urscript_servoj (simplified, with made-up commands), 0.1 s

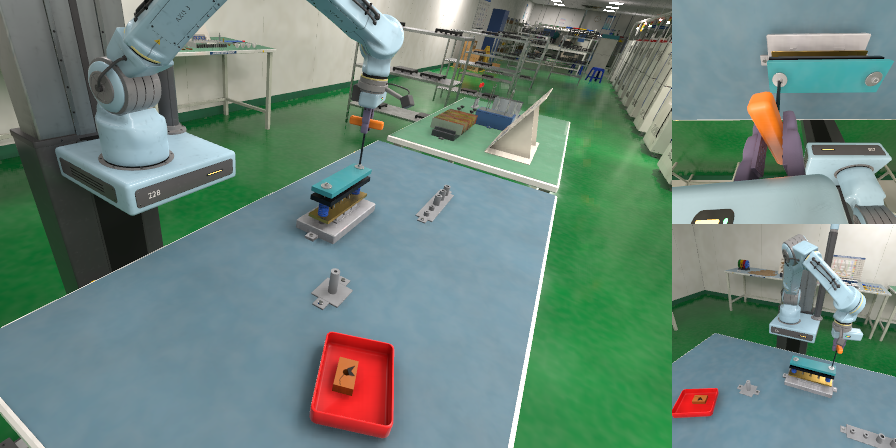R joints -8 42 42 89 -50 73 -155, 517 313 231, -1 0 -100, 22 -98 -1, 17. Torso joints 573. Base. Camera 901 -495 486, -40 76 -52, 84 53 13
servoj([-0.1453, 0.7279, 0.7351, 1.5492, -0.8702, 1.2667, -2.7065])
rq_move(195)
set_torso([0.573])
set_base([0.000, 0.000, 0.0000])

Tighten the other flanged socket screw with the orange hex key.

servoj([-0.1465, 0.7348, 0.7328, 1.5540, -0.8709, 1.2551, -2.7005])
rq_move(255)
